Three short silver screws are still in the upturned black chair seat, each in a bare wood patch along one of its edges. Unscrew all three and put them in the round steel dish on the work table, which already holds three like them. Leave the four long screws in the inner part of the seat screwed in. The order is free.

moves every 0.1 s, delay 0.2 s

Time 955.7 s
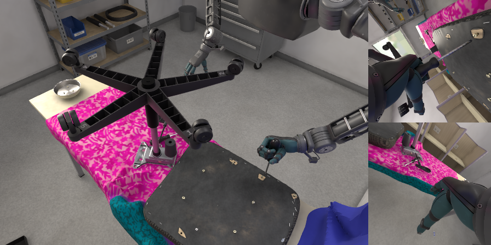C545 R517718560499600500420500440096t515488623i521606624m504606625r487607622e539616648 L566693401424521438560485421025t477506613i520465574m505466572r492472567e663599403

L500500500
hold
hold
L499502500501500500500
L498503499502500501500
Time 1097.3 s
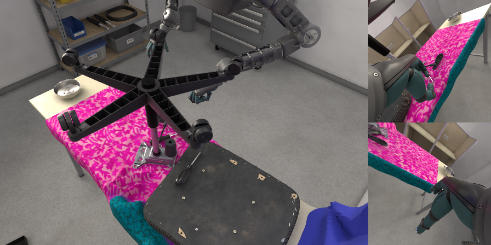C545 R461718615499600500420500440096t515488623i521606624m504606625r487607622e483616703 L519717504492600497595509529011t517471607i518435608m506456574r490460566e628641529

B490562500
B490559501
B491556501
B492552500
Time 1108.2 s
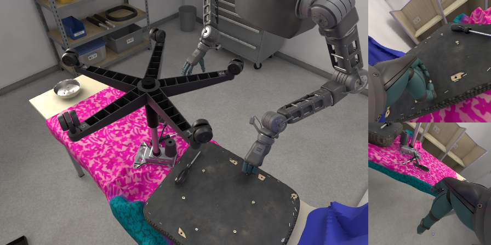C545 R514718563499600500420500440096t515488623i521606624m504606625r487607622e535616651 L566728414495600493556509582010t518471606i518435608m506457574r490460566e662659473

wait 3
L499509493
L498517487e493504489
L498513489
L499505496
hold
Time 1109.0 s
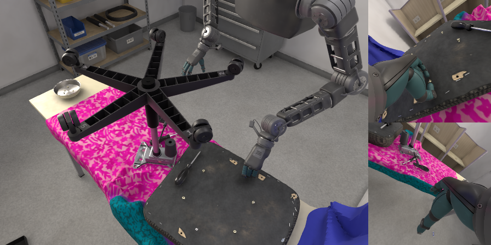C545 R514718563499600500420500440096t515488623i521606624m504606625r487607622e535616651 L565732412495600493556509583010t518471606i518435608m506457574r490460566e660660471

hold
hold
hold
L500501500
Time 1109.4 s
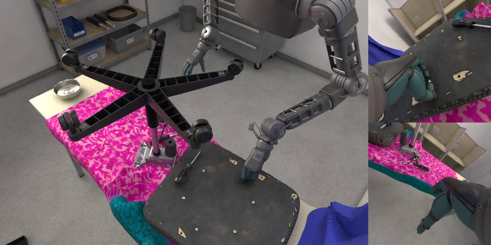C545 R514718563499600500420500440096t515488623i521606624m504606625r487607622e535616651 L565733411495600493556509583010t518471606i518435608m506457574r490460566e659660471

hold
L500501500
L500502500
L500501500
Lt500500501
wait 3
L499500500
Lt499500501
hold
hold
Lt500500501
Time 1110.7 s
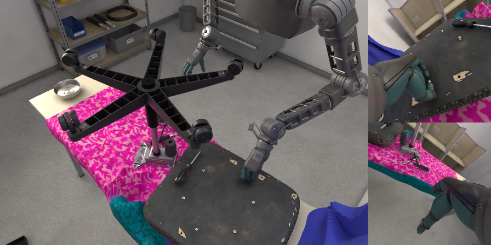C545 R514718563499600500420499440096t515488623i521606624m504606625r487607622e535616651 L565733411495600493556508583010t517471606i518435608m506457574r490460566e659660471

L500501500
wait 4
Lt501500500
hold
hold
Lt500495500i500505500
hold
hold
Li500505500
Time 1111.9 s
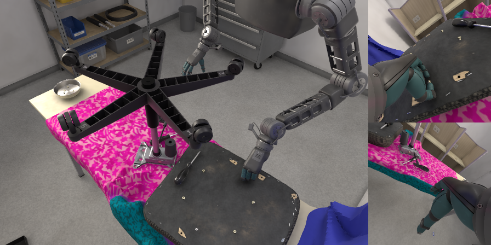C545 R514718563499600500420500440096t515488623i521606624m504606625r487607622e535616651 L565733411495600493556508583009t517470607i518436608m506457574r490460566e659660471

Li500505500
Lt500503500i500505500
Li501505500
Li501505500
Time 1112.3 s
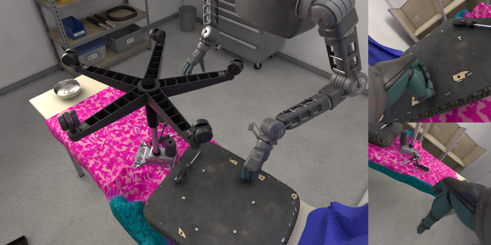C545 R514718563499600500420500440096t515488623i521606624m504606625r487607622e535616651 L565733411495600493556509583001t517466606i518442608m506457574r490460566e659660471

Lt500501500i500501499
Lt500497499i500502498m500500499r500500499
L500501501t501495499i501503498m500500497r500500497
Li501503499
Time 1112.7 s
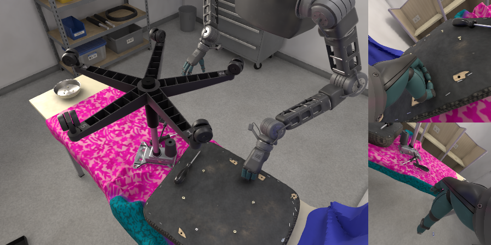C545 R514718563499600500420499440096t515488623i521606624m504606625r487607622e535616651 L565733411495600493556509583002t517468606i519446608m506457574r490460566e659660471

L500502500m500500497r500500497
Lt500497499i500504498m500500497r500500497
Lm500500497
Lm500500497r500500497
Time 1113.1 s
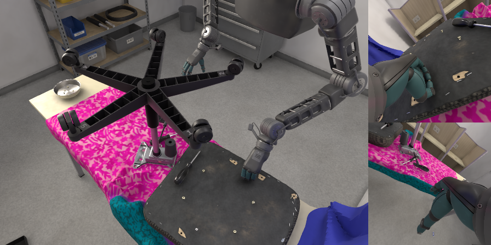C545 R514718563499600500420500440096t515488623i521606624m504606625r487607622e535616651 L565734411495600493556509582000t518465605i520447607m506457571r490460563e659660471

hold
Lm500500497r500499498
L501501500
hold
Lm500499499r500499499
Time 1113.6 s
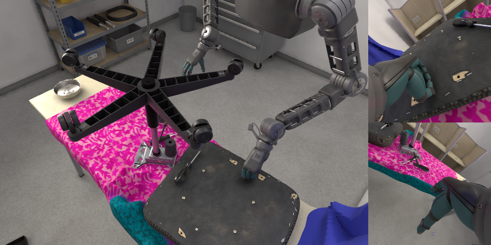C545 R514718563499600500420500440096t515488623i521606624m504606625r487607622e535616651 L565734411495600493556509582000t518465605i519447607m506457567r490460559e659660471

hold
hold
L500498500
L500495500
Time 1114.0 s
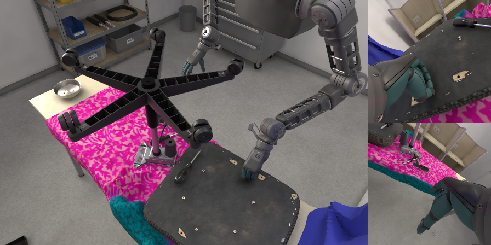C545 R514718563499600500420499440096t515488623i521606624m504606625r487607622e535616651 L565734411495600493556509582000t518465606i519447607m506456565r490458558e659660471

L500493500
L500491500
L500489500
L501489500
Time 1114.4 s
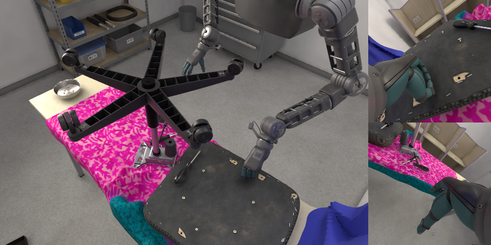C545 R514718563499600500420499440096t515488623i521606624m504606625r487607622e535616651 L565731411495600493556509583000t518465606i519447608m506456565r490458558e660660471

hold
L500498500
hold
hold
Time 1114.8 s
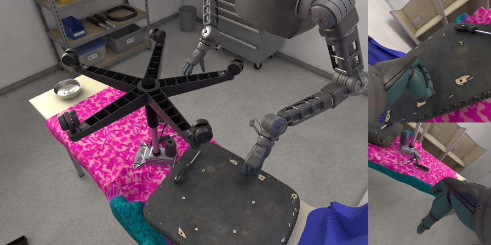C545 R514718563499600500420500440096t515488623i521606624m504606625r487607622e535616651 L565728411495600493556509583000t518465606i519447608m506456565r490458558e661659470

L506492508500502500500
L512484517500504500500
L514484525500509500500
L511489529500514500500
L508493530500516500500
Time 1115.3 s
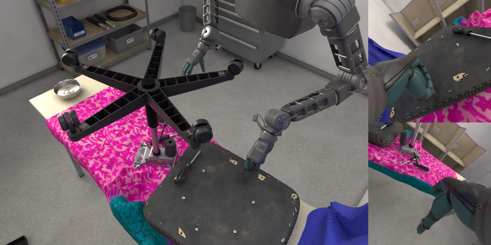C545 R514718563499600500420500440096t515488623i521606624m504606625r487607622e535616651 L567724414495600493558509581000t518465606i519447608m506456565r490458558e665657472

L507495529500516500500
L506496528500516500500
L506497528500516500500
L506497527500516500500
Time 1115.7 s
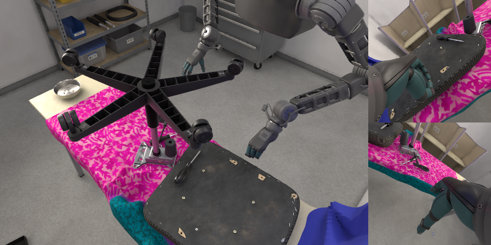C545 R514718563499600500420500440096t515488623i521606624m504606625r487607622e535616651 L571720428494600494576509564000t518465606i519447608m506456565r490458558e675648469

L506497528501517500500
L506496528501517500500e510480475
L506496526500515500500e507482477
L505497521500513500500e505486482
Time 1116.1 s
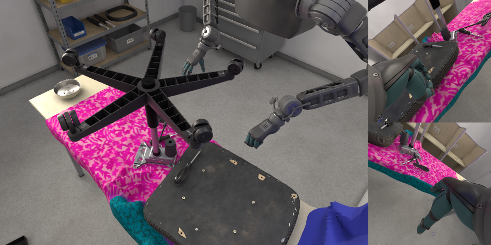C545 R514718563499600500420500440096t515488623i521606624m504606625r487607622e535616651 L573719439492600496588509546000t518465606i519447608m506456565r490458558e681640462

L503498515500509500500e502491487
L502499508500505500500e501495493
hold
L500500500501500500500
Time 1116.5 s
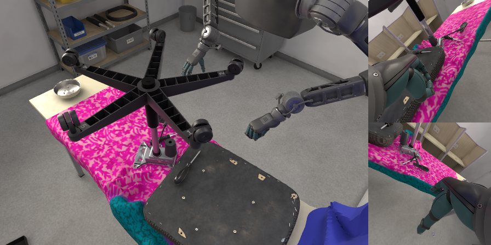C545 R514718563499600500420499440096t515488623i521606624m504606625r487607622e535616651 L575717449492600497596509528000t518465606i519447608m506456565r490458558e684634455

hold
hold
hold
B501497500
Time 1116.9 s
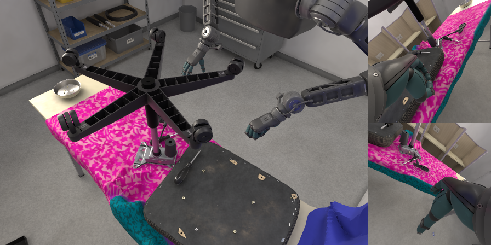C545 R514718563499600500420500440096t515488623i521606624m504606625r487607622e535616651 L575717449492600498596509527000t517465606i519447608m506456565r490458558e684633454

B501493500
B502487500
B503482500
B503477500
B504472500
